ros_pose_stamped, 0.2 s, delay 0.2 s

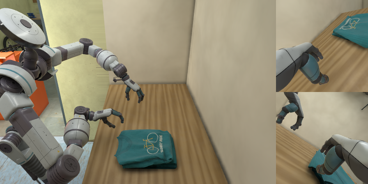R 550 34 122, 64 3 -77, 77 4 64, 56, tips 21 20 153, 30 96 155, 6 96 155. L 659 296 149, 0 0 -100, -94 34 0, 72, tips 21 -12 153, 30 -104 155, 6 -104 155. Base. Camera 709 -1120 994, -1 88 -48, 100 0 -1
right_pose: {position: {x: 0.5505, y: 0.0344, z: 0.1220}, orientation: {x: 0.649, y: 0.680, z: 0.246, w: 0.237}}
right_gripper: {position: 0.0555}
right_thumb: {thumb_x: 0.0213, thumb_y: 0.0201, thumb_z: 0.1531}
right_index: {index_x: 0.0303, index_y: 0.0959, index_z: 0.1547}
right_middle: {middle_x: 0.0058, middle_y: 0.0961, middle_z: 0.1547}
left_pose: {position: {x: 0.6588, y: 0.2959, z: 0.1493}, orientation: {x: 0.576, y: -0.818, z: -0.002, w: 0.001}}
left_gripper: {position: 0.0717}
left_thumb: {thumb_x: 0.0211, thumb_y: -0.0118, thumb_z: 0.1533}
left_index: {index_x: 0.0302, index_y: -0.1039, index_z: 0.1546}
left_middle: {middle_x: 0.0057, middle_y: -0.1040, middle_z: 0.1546}
base: {forward: 0.0000, left: 0.0000, turn_left: 0.000}

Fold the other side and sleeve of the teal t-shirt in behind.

right_pose: {position: {x: 0.5546, y: 0.0430, z: 0.0850}, orientation: {x: 0.650, y: 0.668, z: 0.261, w: 0.250}}
right_gripper: {position: 0.0599}
right_thumb: {thumb_x: 0.0213, thumb_y: 0.0185, thumb_z: 0.1531}
right_index: {index_x: 0.0303, index_y: 0.0976, index_z: 0.1547}
right_middle: {middle_x: 0.0057, middle_y: 0.0986, middle_z: 0.1547}
left_pose: {position: {x: 0.6588, y: 0.2959, z: 0.1494}, orientation: {x: 0.576, y: -0.818, z: -0.002, w: 0.001}}
left_gripper: {position: 0.0722}
left_thumb: {thumb_x: 0.0212, thumb_y: -0.0113, thumb_z: 0.1532}
left_index: {index_x: 0.0301, index_y: -0.1038, index_z: 0.1546}
left_middle: {middle_x: 0.0058, middle_y: -0.1042, middle_z: 0.1547}
